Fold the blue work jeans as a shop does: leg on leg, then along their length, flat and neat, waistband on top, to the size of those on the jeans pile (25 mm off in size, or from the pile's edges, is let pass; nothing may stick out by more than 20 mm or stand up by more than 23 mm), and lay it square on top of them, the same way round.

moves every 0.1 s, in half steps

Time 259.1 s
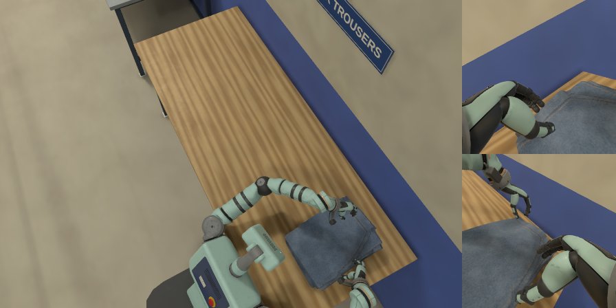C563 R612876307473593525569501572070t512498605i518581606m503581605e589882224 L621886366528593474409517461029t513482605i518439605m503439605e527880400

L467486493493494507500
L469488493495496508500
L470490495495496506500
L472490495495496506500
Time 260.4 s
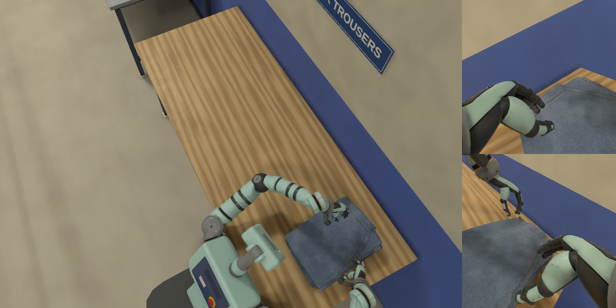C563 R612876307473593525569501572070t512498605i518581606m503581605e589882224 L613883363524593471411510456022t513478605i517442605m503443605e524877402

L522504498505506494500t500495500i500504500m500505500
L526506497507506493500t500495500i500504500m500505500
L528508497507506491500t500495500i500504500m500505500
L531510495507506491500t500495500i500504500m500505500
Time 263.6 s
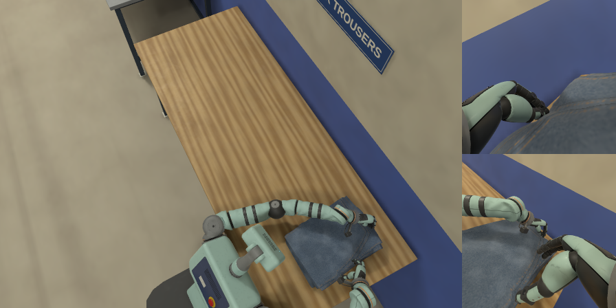C563 R612876307473593525569501572070t512498605i518581606m503581605e589882224 L654910361545588484412542481000t512457603i519458604m504460605e541896377

hold
hold
L494500501
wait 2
L496484502
L498468502
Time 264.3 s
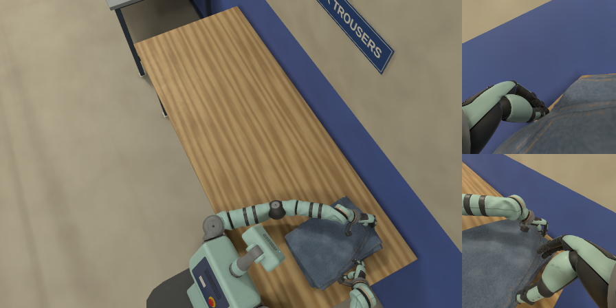C563 R612877307473593525569501572070t512498605i518581606m503581605e589882224 L654908361545588484411542481000t512457603i519458604m504460605e542896376

L494454501
R496496500 L488448501
L481452504500498500500i497517490
L477460506498498502500
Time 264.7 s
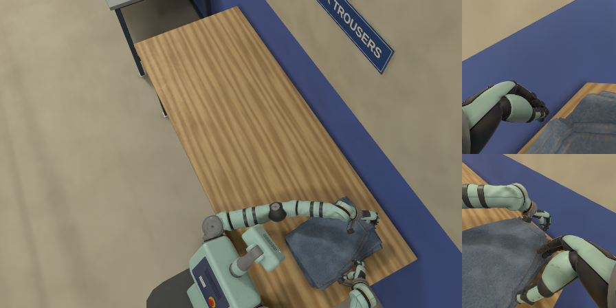C563 R612876307473593525569500572070t512498605i518581606m503581605e589882224 L653898362545588484411542480000t512457603i519458604m504460605e541890372

L471468507498496504500
L465474509495494508500
L461478510495496508500t504482489i498512494m500507496e488490537
L457480508495496508500e486490541
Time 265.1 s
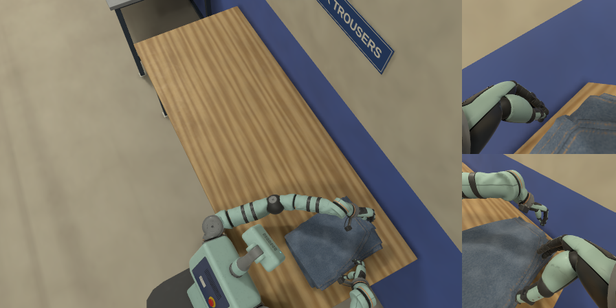C563 R612876307473593525569500572070t512498605i518581606m503581605e589881224 L647893364541590483410537476000t511458603i517458604m503460604e539887379

L453482507493494509500t504483490i499511494m500506496
L453486507493494509500t504486492i501509496m500504498
L453486505493496509500t502493495i501505498m500502499
L455484506493496509500t501501499i500499501m501500501
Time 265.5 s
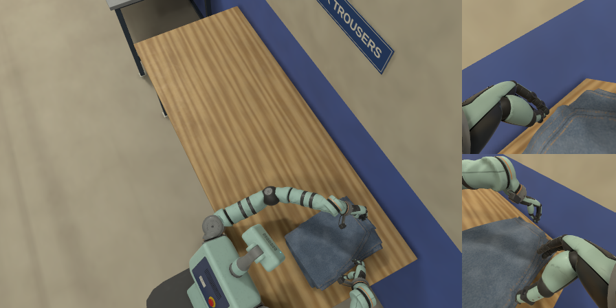C563 R612877307473593525569501572070t512498605i518581606m503581605e589882224 L637890365536591480409530470000t511458602i519457604m502460604e535886389

L459484506493494507500t500503500i500498501m501499501
L460486502491494507500t500502500
L462486502491496507500
L463486504493496507500
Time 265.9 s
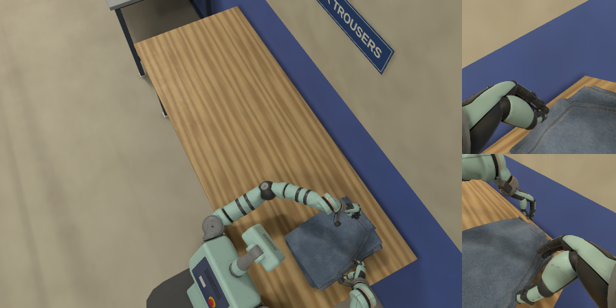C563 R612877307473593525569501572070t512498605i518581606m503581605e589882224 L629888366533591477409523465000t512460602i519455605m503460605e531884395

L464488502493496507500
L466490501493496507500m499499501
L470490501493496507500
L472490501495496506500
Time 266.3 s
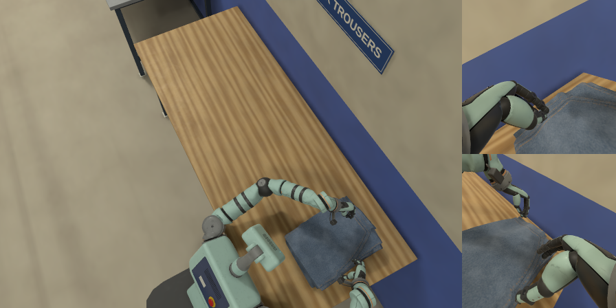C563 R612877307473593525569501572070t512498605i518581606m503581605e589882224 L622886366529592473410517460000t512460602i519455605m502460605e528882399

L474492501495496506500
L478494500t500501500
L486494501498498502500
hold
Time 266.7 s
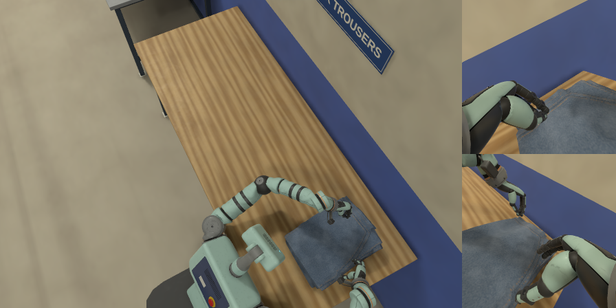C563 R612877307473593525569501572070t512498605i518581606m503581605e589882224 L619885366528592472410514458000t512461602i519455605m502460605e526881401

Lm500499500
hold
Rt500497500i500503500m500503500 L494496499
R492496499t500495500i500505500m500505500 L486494497t499512504i501491503m499490503
R486494497m500504500 L478490496500500502500t499530504i501474503m499470504
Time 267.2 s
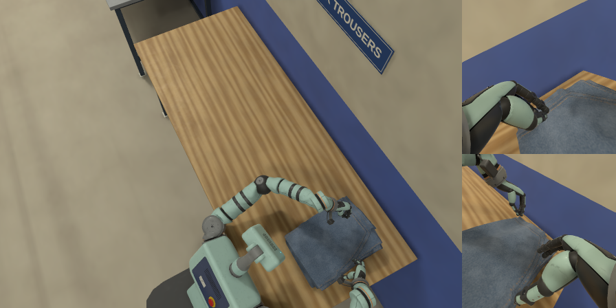C563 R612877307473593525569501572076t512495605i518584606m503584605e588882224 L618885365528592472410514458000t512463603i520453606m502458605e526881401

R484494494 L473488493498500502500t498542502i501464500m500459501
R483494492 L470486495498500502500t500535499i499474498m501471499e489490509
R481494492 L466486495t501522497i498482496m502484497
R481494492 L463486492500500502500m501491498
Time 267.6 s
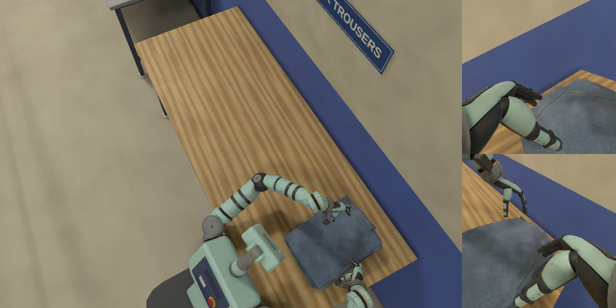C563 R609876305473593525569500572079t512493604i518584606m503585605e587881222 L612883364527592471410513458072t511504605i519419607m502420607e523878404

R481494492 L461486490498498504500t501503499
R479492492 L461484492
R477492492 L459484492500500504500t501500501i499496499
R477494492 L455484491500500504500
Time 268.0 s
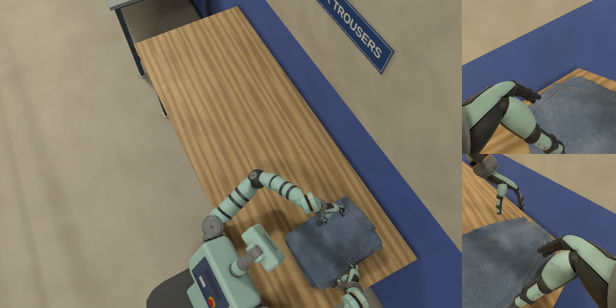C563 R605875303473593525569500572079t512493604i518584606m503585605e585881219 L603880362525592471410510457079t512508604i518417606m503414606e519876407

R475494489 L453484489498500504500m501500499
R475492489 L453486489
R475492489 L451486491500500504500
R475494489 L449486491500498504500
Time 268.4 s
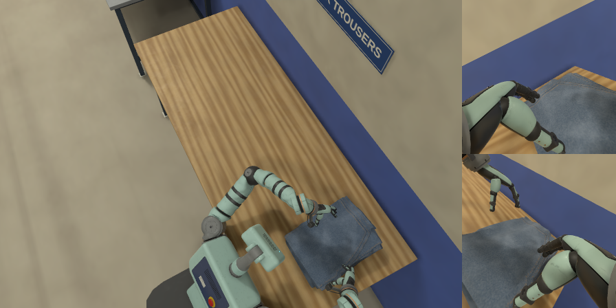C563 R600875301473593525569500572079t512493604i518584606m503585605e583880216 L593878359523593470410508456080t513507604i517414605m504414605e514872409

R475494489 L449486491498498504500
R475492489 L447486489498500504500
R473492489 L447488491498500504500
R473492489 L447488491500500504500
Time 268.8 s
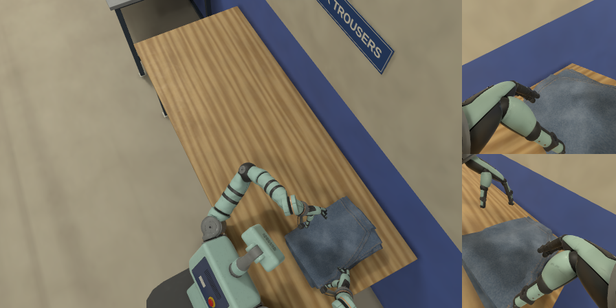C563 R594874298473593525569500572079t512493604i518584606m503585605e581880213 L582876357522592469411506455080t513507604i517414605m504414605e507868412

R475492489 L447488491500500504500
R475494489 L447488489
R475494489 L449490491498500504500
R477492490 L449490491
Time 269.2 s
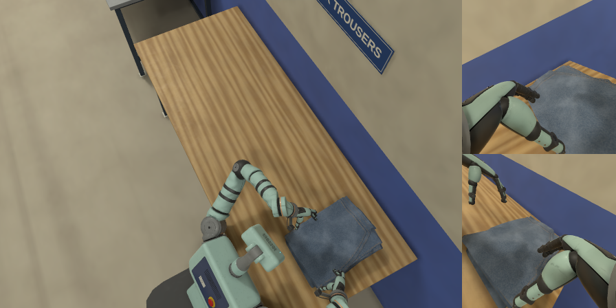C563 R589873296473593525569500572079t512493604i518584606m503585605e579880211 L571874354520593468411504455080t513507604i517414605m504414605e501865414

R477494490 L449492491
R477494490 L450492493500502502500
R477492490 L452490493500502504500
R477492492 L452492493
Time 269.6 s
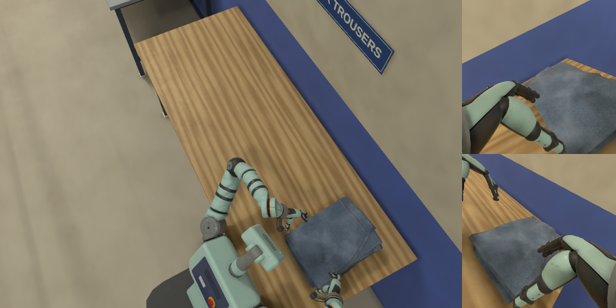C563 R585872293473593525569500572079t512493604i518584606m503585605e577880209 L560873353519593468411502455080t513507604i517414605m504414605e495862415

R481494492 L455494491500500502500
R481494492 L458494494
R483494492 L462494494498500502500
R483494492 L464494494
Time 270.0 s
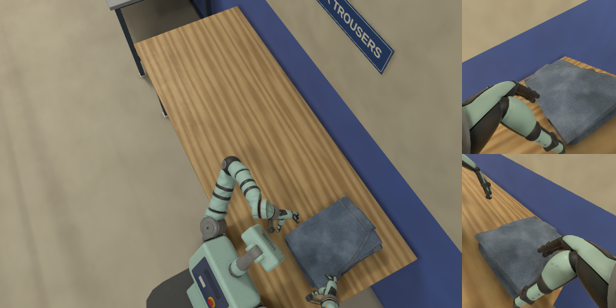C563 R581872292473593525569500572079t512493604i518584606m503585605e575879207 L551872351518593467411501455080t513507604i517414605m504414605e489860416

R484494494 L468494495500500502500
R486494495 L472496497
L482496498500500502500
hold
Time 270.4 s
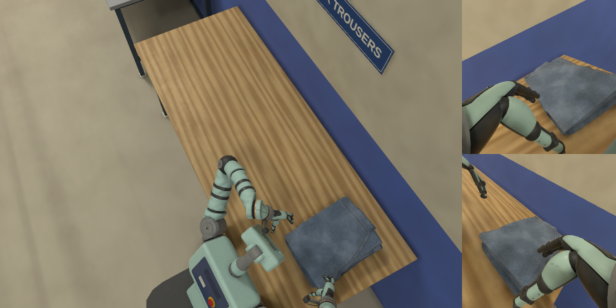C563 R579871290473593525569500572079t512493604i518584606m503585605e574879206 L545872350517593467411500455080t513507604i517414605m504414605e486859416

hold
hold
hold
hold
R496498500
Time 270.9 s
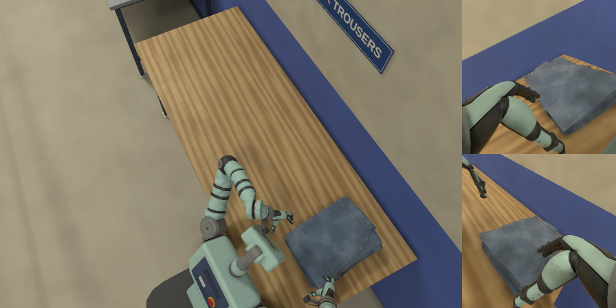C563 R579871290473593525569501572079t512493604i518584606m503585605e574879206 L546872350517593467411500455080t513507604i517414605m504414605e486859416

R496498500
R496496500
hold
hold
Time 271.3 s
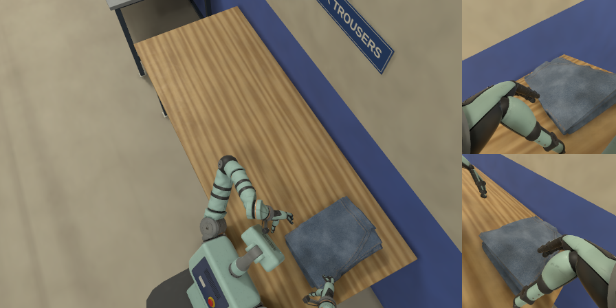C563 R579871290473593525569501572079t512493604i518584606m503585605e574879206 L546872350517593467411500455080t513507604i517414605m504414605e486859416

hold
hold
hold
hold
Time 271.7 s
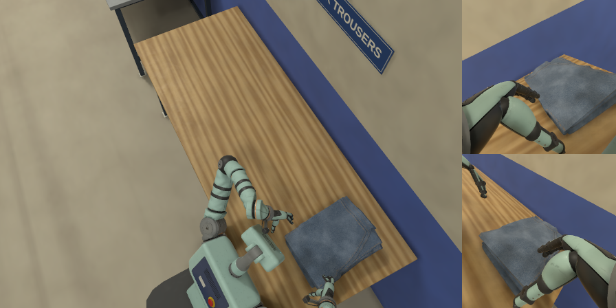C563 R579871290473593525569501572079t512493604i518584606m503585605e574879206 L546872350517593467411500455080t513507604i517414605m504414605e486859416

done
